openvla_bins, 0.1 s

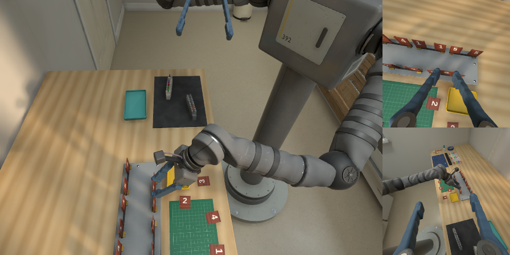R 36 -261 663, -7 100 -2, -100 -7 -3, 124. L -100 174 723, -61 54 58, -7 -77 64, 33. Camera 749, 4 -64 -77

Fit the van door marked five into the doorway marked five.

128 128 128 128 128 128 255 128 127 127 128 128 128 59
